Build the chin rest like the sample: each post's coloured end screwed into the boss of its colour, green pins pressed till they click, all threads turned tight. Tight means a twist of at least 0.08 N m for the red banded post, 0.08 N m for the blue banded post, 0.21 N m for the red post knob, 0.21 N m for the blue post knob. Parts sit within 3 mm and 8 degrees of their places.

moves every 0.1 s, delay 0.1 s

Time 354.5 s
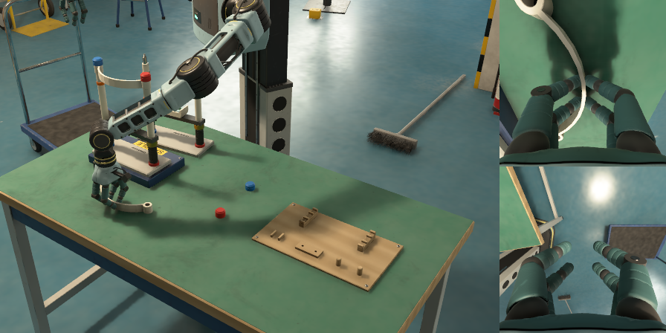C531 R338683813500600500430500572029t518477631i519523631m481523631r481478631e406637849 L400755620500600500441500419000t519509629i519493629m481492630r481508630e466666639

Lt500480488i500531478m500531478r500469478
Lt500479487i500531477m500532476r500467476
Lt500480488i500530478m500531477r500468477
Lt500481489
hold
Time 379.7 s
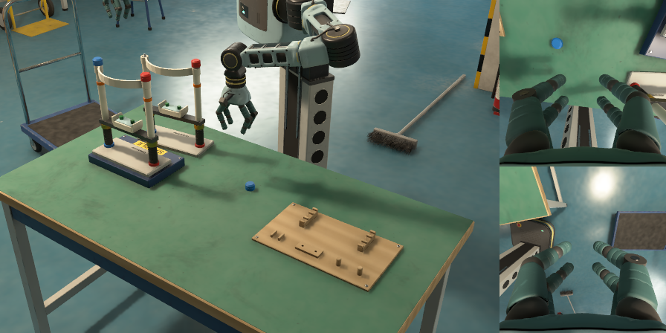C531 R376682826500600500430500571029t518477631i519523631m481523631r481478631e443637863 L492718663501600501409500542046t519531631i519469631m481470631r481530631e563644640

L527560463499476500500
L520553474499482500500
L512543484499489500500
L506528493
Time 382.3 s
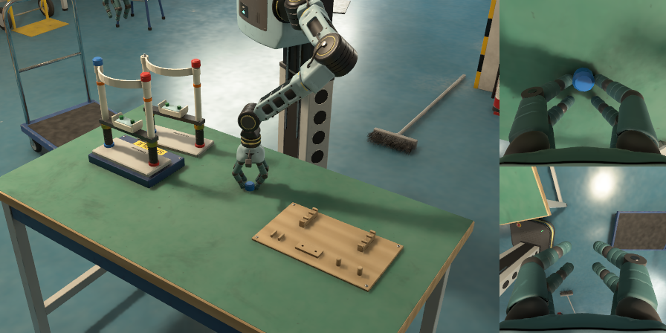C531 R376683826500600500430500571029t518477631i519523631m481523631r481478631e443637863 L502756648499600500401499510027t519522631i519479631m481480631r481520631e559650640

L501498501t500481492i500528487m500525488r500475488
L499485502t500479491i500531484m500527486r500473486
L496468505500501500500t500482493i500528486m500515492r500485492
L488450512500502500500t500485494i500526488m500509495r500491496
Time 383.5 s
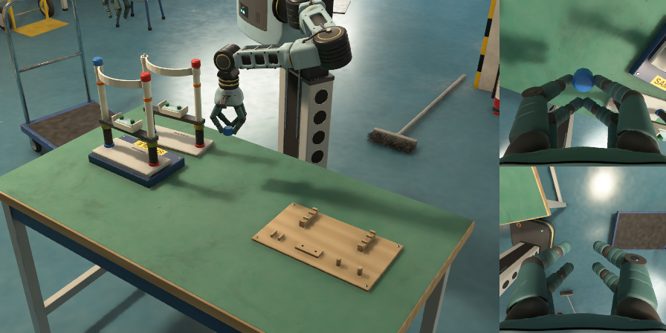C531 R376683826500600500430500571029t518477631i519523631m481523631r481478631e443637863 L484714665500600499402500520023t519520630i519481631m481494626r481506626e555644638

L465428535500506500500t500489497r500497499
L464429537500506500500
L463431539500507499500
L459436542501507499500e435470513
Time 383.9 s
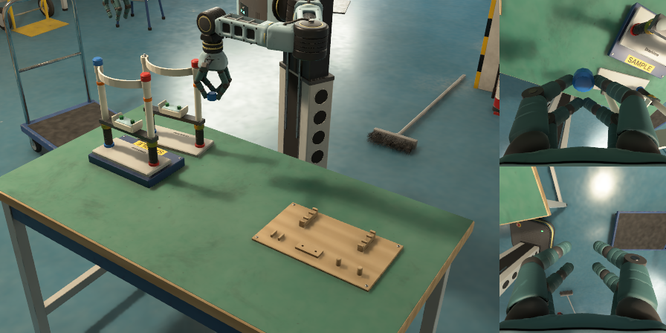C531 R376683826500600500430500571029t518477631i519523631m481523631r481478631e443637863 L473691676499600499404500526023t519521630i519481631m481494626r481507626e539638637

L455443546501507500500e432469521
L450453552501507500500e429472529
L446465556501507500500e428475538
L443478559501506500500e429481546
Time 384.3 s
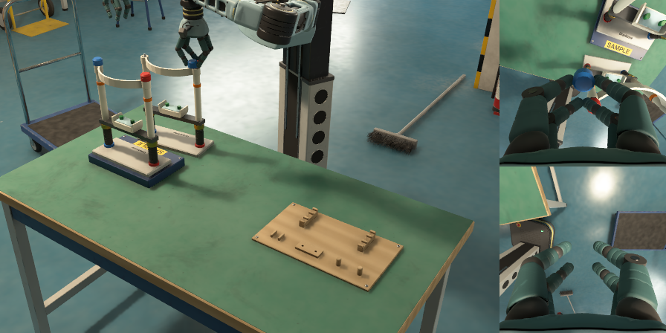C531 R376683826500600500430500571029t518477631i519523631m481523631r481478631e443637863 L458672691500600499406500534023t519521631i519481631m481494626r481507626e517628643

L441489560500506501500e433488552
L440498561500506501500
L440504561500506502500
L441507560501506502500i499518493m500503499r500498499
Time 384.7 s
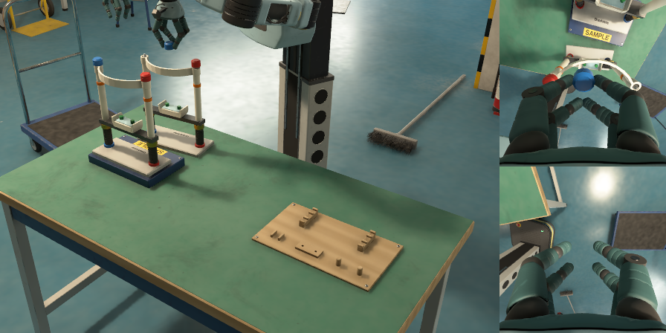C531 R376683826500600500430500571029t518477631i519523631m481523631r481478631e443637863 L439666710502600499409502540023t519521631i519481630m481494626r481507626e494623659

L446510556501506502500i499518493
L459517543i499518493
L474523528500503502500i499518493
L487519514
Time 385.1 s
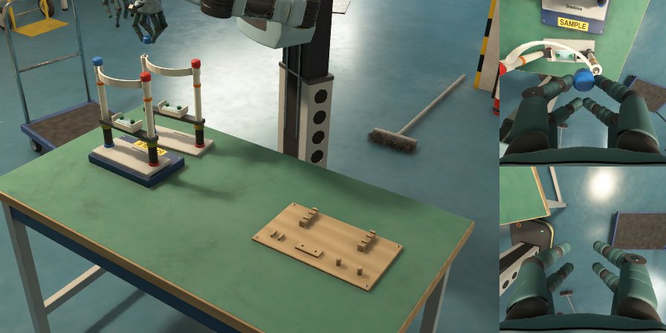C531 R376683827500600500430500571029t518477631i519523631m481523631r481478631e443637863 L421669729502600500411502546023t519521631i519481631m481494626r481507626e480624681

hold
hold
L501501500
hold
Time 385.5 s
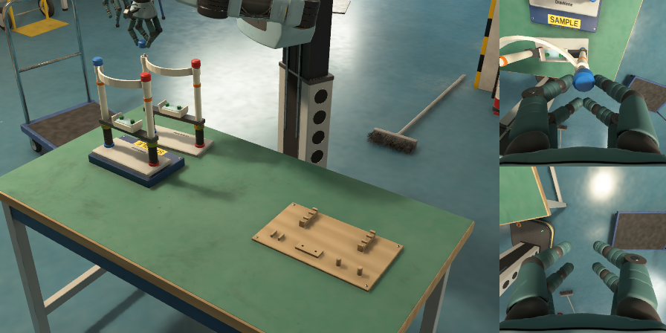C531 R376683826500600500430500571029t518477631i519523631m481523631r481478631e443637863 L417674732500600500412501547023t519521631i519481631m481494626r481507626e478627685

hold
hold
hold
L503500499
hold
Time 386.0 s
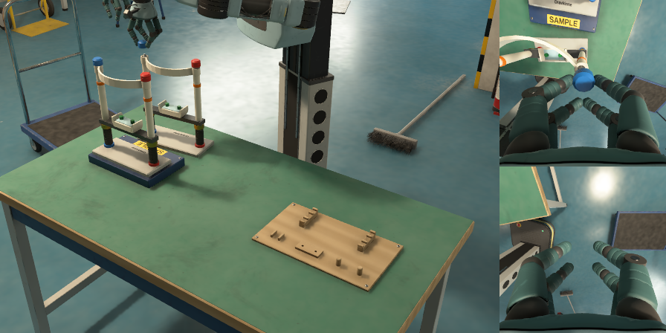C531 R376683826500600500430500571029t518477631i519523631m481523631r481478631e443637863 L417674732500600500412500547023t519521631i519481631m481494626r481507626e478627685

hold
L502499499
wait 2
L502500499
L503503498501500500500
L503505498
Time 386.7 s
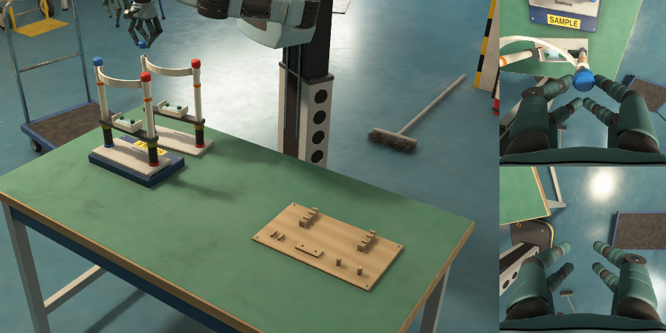C531 R376683826500600500430500571029t518477631i519523631m481523631r481478631e443637863 L417674732500600500412500547023t519521631i519481631m481494626r481507626e478627685

L503506498502500500500
L503507498t500489497i499518493
L502507499i499518493
L502507499i499518493
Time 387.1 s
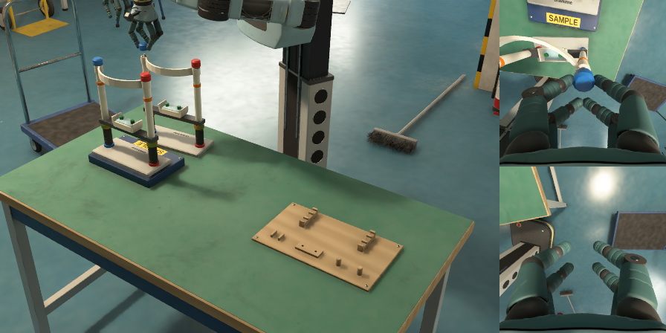C531 R376683826500600500430500571029t518477631i519523631m481523631r481478631e443637863 L418676732500600501412500547023t519521631i519481631m481494626r481507626e478628683

L502506500i499518493m500502499
L502506500i499518493
L501505499i499518493
L501504499i499517493
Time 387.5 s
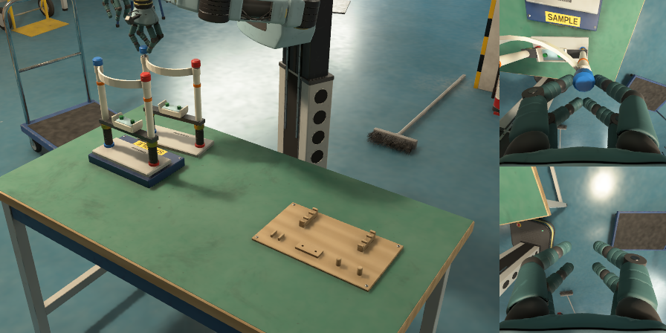C531 R376683826500600500430500571029t518477631i519523631m481523631r481478631e443637863 L418679732500600502412500547024t519521631i519481630m481494626r481507626e478629683

L501503499i498517493
L502502500i498517493
Li498517493
Li498517493
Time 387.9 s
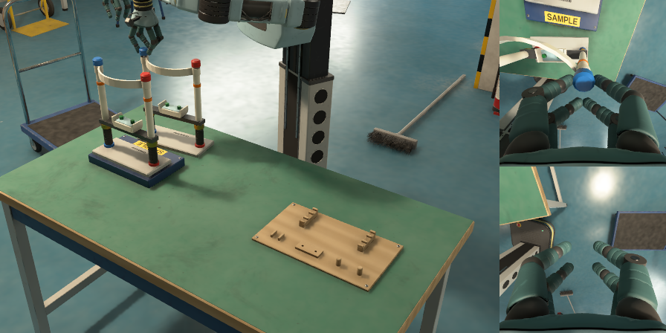C531 R376683826500600500430500571029t518477631i519523631m481523631r481478631e443637863 L418680732500600502412499547024t519521631i519481630m481494626r481507626e478630683

Li498517493
Li498517493
Li498517493
Li498517493
L503500498500510500500i498517493
L505502497499526501500i498517493
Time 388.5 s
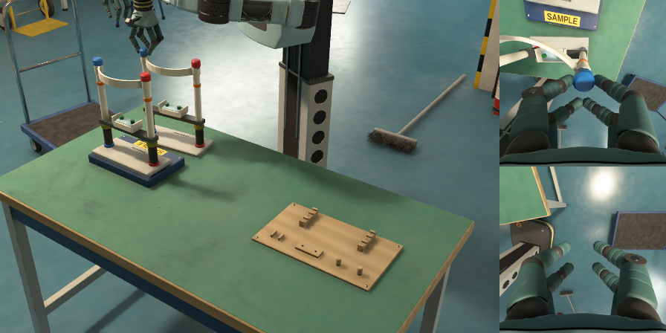C531 R376683826500600500430500571029t518477631i519523631m481523631r481478631e443637863 L418680732500600502412499547024t519521631i519481630m481494626r481507626e478630683

L507502495499542501500i498517493
L508501494499554501500i498518493
L507501492499560500500i498518493
L505501491499563500500i498518493
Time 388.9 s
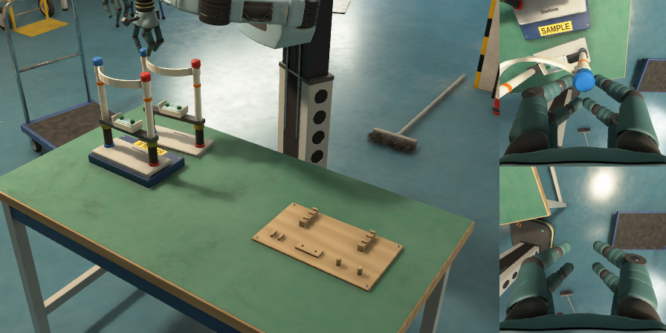C531 R376683826500600500430500571029t518477631i519523631m481523631r481478631e443637863 L419681730500600501436499577023t519521631i519481630m481494626r481507626e478630681

L504501491500564500500i498517493
L502501490500564500500i498518493
L501501490500563500500i498518493
L499501491500560500500t500490497i498518493r500498499
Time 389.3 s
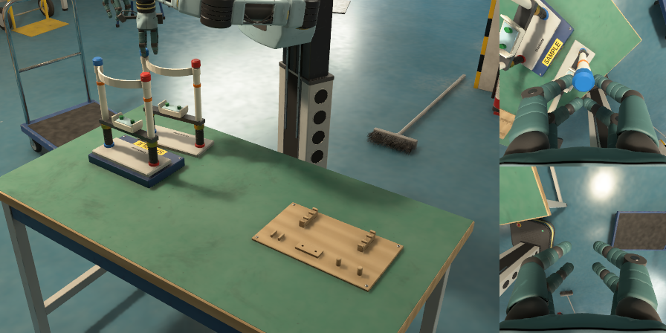C531 R376683826500600500430500571029t518477631i519523631m481523631r481478631e443637863 L420681727500600500503500600023t519521631i519481630m481494626r481507626e479631678

L499501493500546500500i498518493
L500501496500528500500i498518493
Li498517493
Li498518493
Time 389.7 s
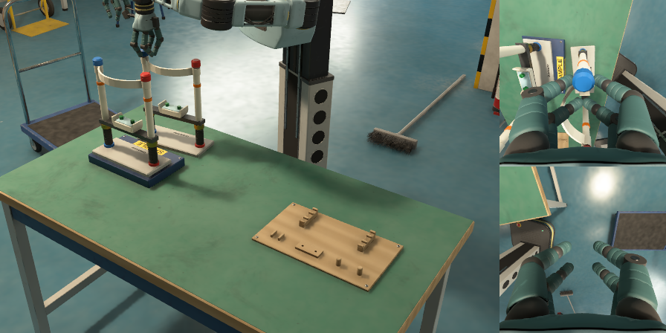C531 R376683826500600500430500571029t518477631i519523631m481523631r481478631e443637863 L419681725500600500555500583023t519521631i519481630m481494626r481507626e480632677

Li498518493
Li498518493
R502499498500497500500t500494500i500507500m500506500r500493500 Lt500493498i499513496m500502499r500499499
R505498492500488500500 L502501500t500498500i500504499m500501500r500499500
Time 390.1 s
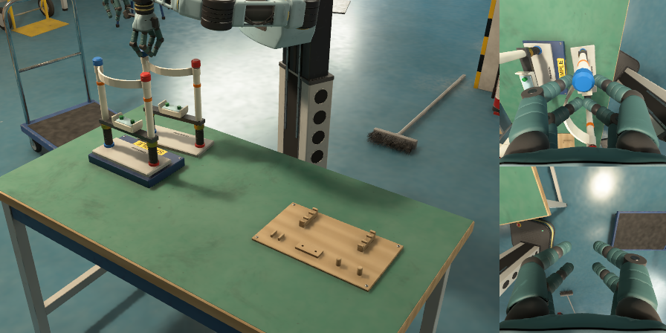C531 R376683826500600500430500571030t518477631i519523631m481523631r481477631e443637863 L419681725499600500558500581024t519521631i519481630m481494626r481507626e480632677

R509497484500477500500 L502502500t500501500i500499500m500499500r500501500
R511496479500469500500i500502500 Lt500504500i500497500m500496500r500503500
R512496476500464500500 Lt500506500i500495500m500493501r500507501
R514495473500459500500m500501500 Lt500509500i500491500m500484503r500516503
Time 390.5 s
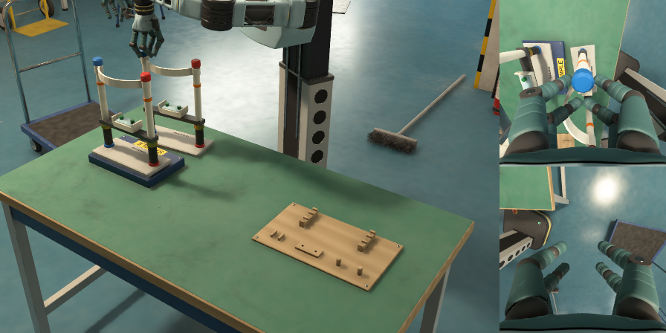C531 R378682822500600500414500551042t518471631i519529631m481528631r481471631e443637863 L419682725500600500558500581029t519523631i519478631m481491627r481509627e480633677

R515495470500455500500 L502496500t500505500i500493500m500484503r500516503
R517494468500451500500 L502483500500498500500i500496500m500486503r500513503
R517495467500449500500 L504471498500494500500r500508502
R517494466499448500500 L507467496500481500500m500495501r500505501
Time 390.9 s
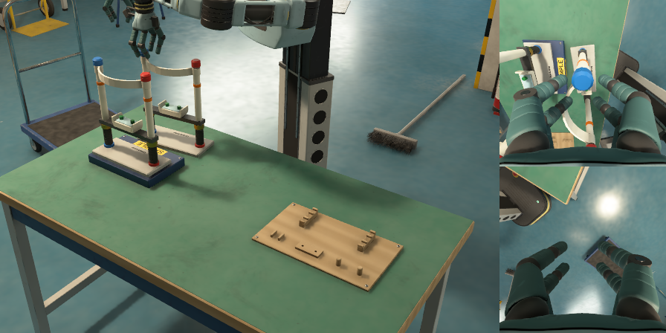C531 R382681812500600501400500502042t518471631i519529631m481529631r481471631e441636861 L419679725500600500557500582042t519529631i519471631m481475630r481525630e480632677

R517495466499447500500 L512472493500467500500
R517495466500447499500e490490488 L515481492500456500500
R517494465500447500500 L516489490500452500500
R517494466500448500500 L517495490500451499500
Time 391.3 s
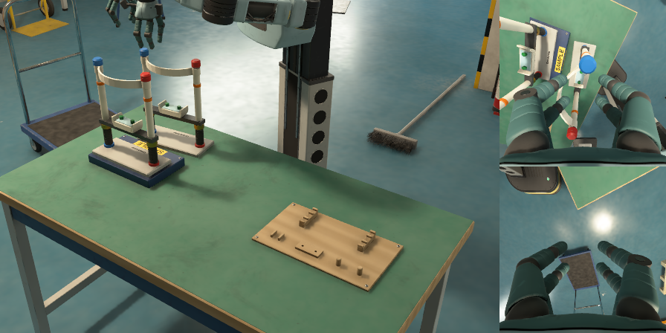C531 R387679801500600500416500445042t518471631i519529631m481529631r481471631e438634858 L422671723499600500524500597042t519529631i519471631m481472631r481528631e481627675

R518494466500448500500 L517498490500450499500
R517495466500447499500 L517499491500450499500
R517495466500447499500 L516499491499450500500
R517494466500447499500 L517499491499450500500e510492488
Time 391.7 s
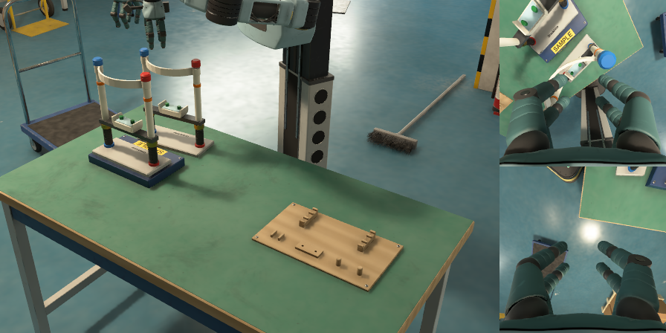C531 R392677789500600500462500407042t518471631i519529631m481529631r481471631e434631854 L427670720500600500469500595042t519529631i519471631m481472631r481528631e485626671

R517494466499448500500 L517499490500450500500
R518494466499448500500 L517499490500450500500
R518495465499448500500e488492478 L517499490500450500500
R517495465500447500500e488491476 L516499490500450500500
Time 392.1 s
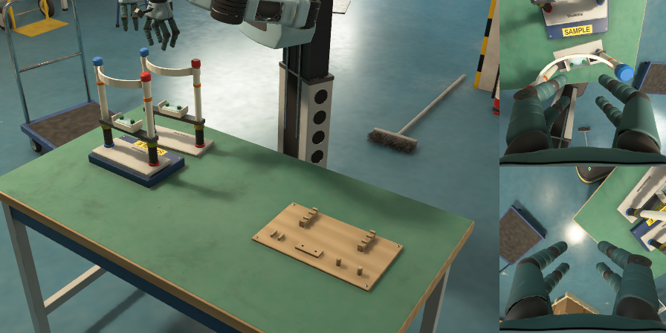C531 R397676778500600500521500402042t518471631i519529631m481529631r481471631e430629848 L432670717500600500422500563042t519529631i519471631m481472631r481528631e488624666

R517495466500447500500e488491474 L516499490500450499500
R517494466500447500500e489493475 L517499491500450499500
R517494466500447500500e489494473 L517498491500450499500
R517495466499447500500e490495473 L517499491500450500500
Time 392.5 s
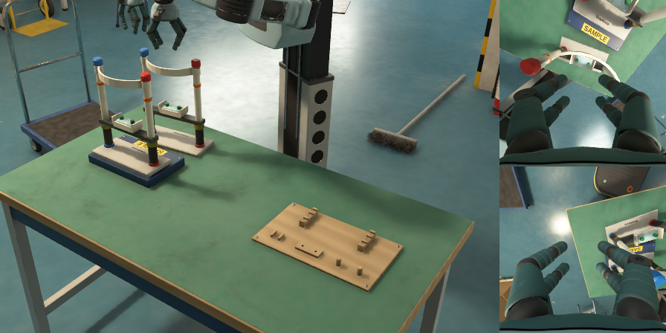C531 R402674767500600500573500432042t518471631i519529631m481529631r481471631e426626840 L437670713500600500401500511042t519529631i519471631m481472631r481528631e492622662

R517495466499448500500e491494472 L517499491500450500500
R517495466499448500500 L516499490500450500500
R517494466500448500500 L516499490500450500500
R517494466500447500500 L516499490500450500500
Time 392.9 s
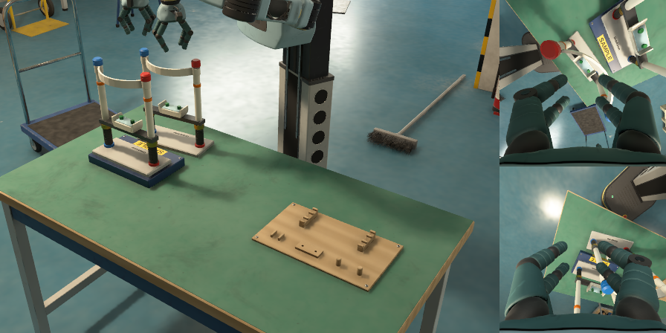C531 R407673755500600500599500485042t518471631i519529631m481529631r481471631e423625831 L442669710500600500410500456042t519529631i519471631m481472631r481528631e497620658

R517495466500447500500 L516499490500450500500
R517495466499447500500e495498468 L517499491500450499500
R517495466499448500500e497496469 L517499491500450499500
R517495467499448500500 L517499491500450499500e516490493
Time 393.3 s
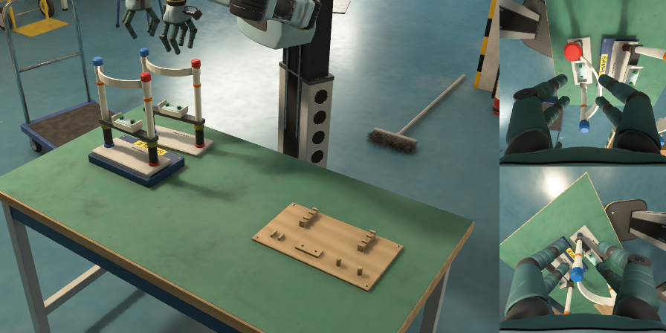C531 R412671744500600500590500544042t518471631i519529631m481529631r481471631e421624821 L447669707500600500449500414042t519529631i519471631m481472631r481528631e502618655

R517495468499449500500 L516499491500450500500
R517495468500450500500 L516499492500451500500
R516496470499452500500 L515501492500453500500
R513502475499460500500 L513506493500461500500
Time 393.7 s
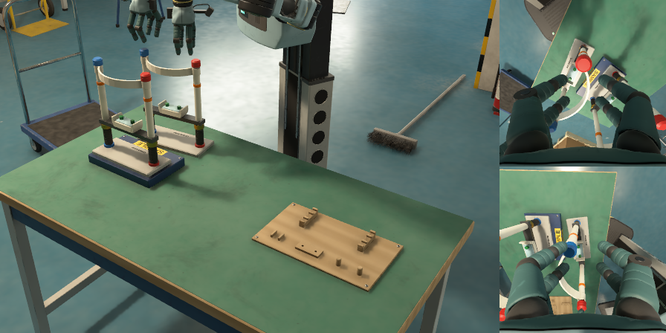C531 R417669733500600501551499586042t518471631i519529631m481529631r481471631e420623810 L452669704500600500503500400042t519529631i519471631m481472631r481528631e508615652

R510508482499470500500 L510509495500471500500
R506508490500482500500 L506508498500483500500
hold
hold
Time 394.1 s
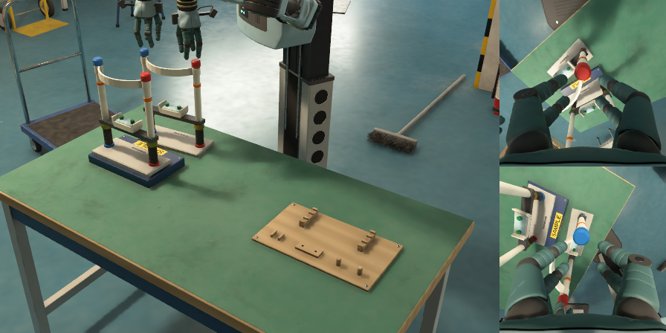C531 R420671727500600501520499598042t518471631i519529631m481529631r481471631e420625803 L455672702500600500534500406042t519529631i519471631m481472631r481528631e511615650

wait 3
L501500500
L501500501
R500499501
L500499502
hold
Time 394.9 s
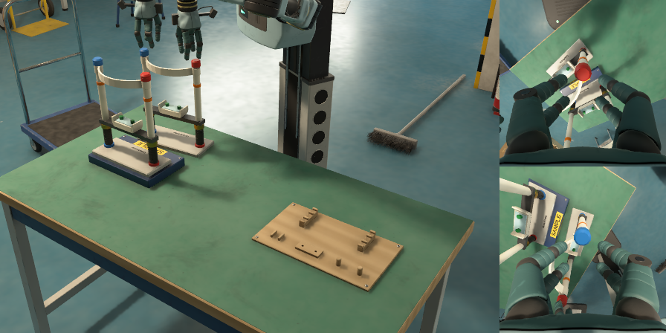C531 R420672727500600501519499598042t518471631i519529631m481529631r481471631e420625802 L455672702500600500535500406042t519529631i519471631m481472631r481528631e511615650

hold
R501500501
hold
R501502501t500501500 L501502500500499500500t500499500
R501510501499500501500t500505499i500493499m500493499r500507499 L501510499499496500500t500495500i500508499m500508499r500492499
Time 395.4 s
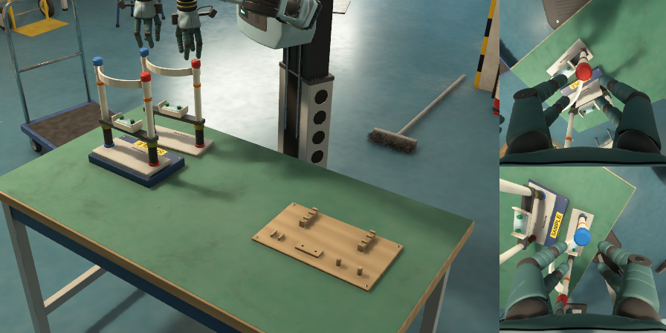C531 R420672727500600500519499598042t518471631i519529631m481529631r481471631e420625803 L455672703500600500535500406042t519529631i519471631m481472631r481528631e511615650

R501519501t500503500i500497500m500497500r500503500e498507503 L501519498499493500500t500497500i500503500m500502500r500498500
R501525501t500506498i500491498m500491498r500509498e498508502 L502524499t500493499i500511498m500511498r500489498
R501525501t501500500i500501500m500501500r500500501e498509502 L501524500500496500500t500500501i500499501m500498501r500501501
R501517501t500499501i500502501e499506501 L501517500t500501501
